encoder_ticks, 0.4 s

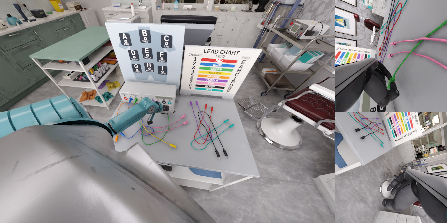R joints 99 83 -114 133 35 -50 29, 430 -339 178, 24 -34 -91, 82 57 0, 24, tips 15 27 124, 21 66 125, 4 66 125. L joints -4 32 2 106 32 -47 -45, 460 384 23, 36 40 -84, -75 66 0, 1, tips 19 -34 106, 18 -58 108, 7 -44 65. Torso joints 349. Base. Head 43 50. Camera 110 53 601, 47 44 -77, 68 -73 0
3177,2989,747,3563,2444,1484,2382,24,15,27,124,21,66,125,4,66,125,2005,2416,2071,3254,2408,1508,1532,1,19,-34,106,18,-58,108,7,-44,65,349,0,0,2048,2539,2616

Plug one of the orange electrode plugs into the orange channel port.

3179,2990,748,3564,2448,1483,2379,24,15,27,124,21,66,125,4,67,125,2002,2580,2050,3392,2707,1419,1381,0,19,-49,99,21,-44,99,7,-45,62,348,0,0,2048,2539,2616
